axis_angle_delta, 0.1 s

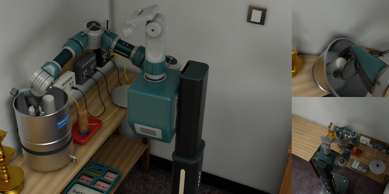R 538 88 282, 0 0 -100, 82 -57 0, 55, tips 15 12 124, 21 81 126, 4 82 126, -12 82 122, -28 83 110. Base. Camera -392 1258 1331, 29 -77 -56, -93 -36 1

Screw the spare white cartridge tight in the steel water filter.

position: -0.1 0.0 0.0; rotation: 0.01 0.00 1.00 27.0; gripper: 5.5; thumb: 0.0 0.0 0.0; index: 0.0 -0.1 0.0; middle: 0.0 0.0 0.0; ring: 0.0 0.0 0.0; little: 0.0 0.0 0.0
base: 0.0 0.0 0.0
